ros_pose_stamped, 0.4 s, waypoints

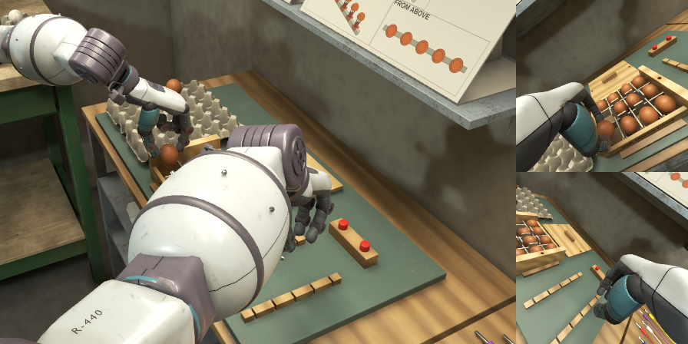R 717 -383 174, 0 0 -100, 96 29 0, 19, tips 21 38 153, 30 78 155, 6 77 155. L 696 39 118, 0 0 -100, -100 9 0, 19, tips 21 -30 153, 23 -85 155, 9 -55 79. Base. Camera 258 -919 801, 47 66 -58, 83 -56 2
right_pose: {position: {x: 0.7175, y: -0.3828, z: 0.1743}, orientation: {x: 0.594, y: 0.804, z: -0.001, w: 0.002}}
right_gripper: {position: 0.0191}
right_thumb: {thumb_x: 0.0213, thumb_y: 0.0382, thumb_z: 0.1534}
right_index: {index_x: 0.0298, index_y: 0.0780, index_z: 0.1550}
right_middle: {middle_x: 0.0059, middle_y: 0.0775, middle_z: 0.1546}
left_pose: {position: {x: 0.6961, y: 0.0391, z: 0.1184}, orientation: {x: 0.674, y: -0.739, z: -0.001, w: 0.001}}
left_gripper: {position: 0.0194}
left_thumb: {thumb_x: 0.0215, thumb_y: -0.0304, thumb_z: 0.1529}
left_index: {index_x: 0.0225, index_y: -0.0849, index_z: 0.1546}
left_middle: {middle_x: 0.0089, middle_y: -0.0554, middle_z: 0.0786}
base: {forward: 0.0000, left: 0.0000, turn_left: 0.000}

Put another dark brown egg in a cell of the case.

right_pose: {position: {x: 0.7176, y: -0.3826, z: 0.1742}, orientation: {x: 0.594, y: 0.804, z: -0.001, w: 0.002}}
right_gripper: {position: 0.0195}
right_index: {index_x: 0.0298, index_y: 0.0779, index_z: 0.1550}
left_pose: {position: {x: 0.6975, y: 0.0386, z: 0.0891}, orientation: {x: 0.674, y: -0.739, z: -0.001, w: 0.001}}
left_gripper: {position: 0.0044}
left_thumb: {thumb_x: 0.0223, thumb_y: -0.0400, thumb_z: 0.1509}
left_index: {index_x: 0.0242, index_y: -0.0759, index_z: 0.1528}
left_middle: {middle_x: 0.0089, middle_y: -0.0554, middle_z: 0.0785}
base: {forward: 0.0001, left: -0.0001, turn_left: 0.000}
